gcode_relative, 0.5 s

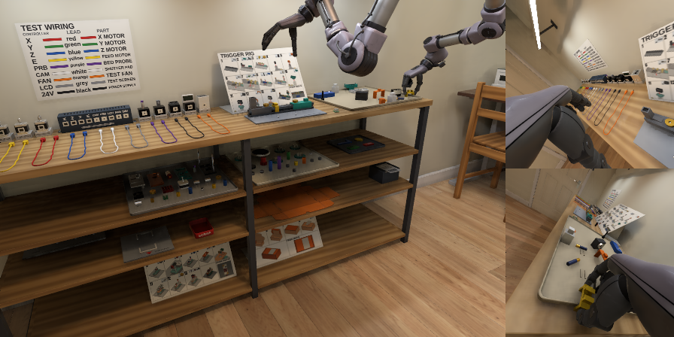R 392 -466 877, 5 10 -99, 56 82 11, 24, tips 15 19 124, 23 72 126, 5 44 74, -11 40 66, -27 38 59. L 472 334 1141, 12 23 -97, -62 -74 -25, 96, tips 15 12 123, 26 -105 124, 5 -106 125, -16 -106 122, -40 -102 103. Base. Camera -547 1204 1236, 75 -53 -39, -59 -80 -5

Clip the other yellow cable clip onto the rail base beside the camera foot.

T1 G91 G1 X3.8 Y7.1 Z29.0 A-0.5 B0.8 C-5.1 S5.9
T1 M100 (thumb) 3.1 25.9 -7.6
T1 M100 (index) -1.7 -22.7 -8.5
T1 M100 (middle) 0.0 0.1 -5.0
T1 M100 (ring) 0.0 0.1 -4.9
T1 M100 (little) 0.1 0.0 -4.6
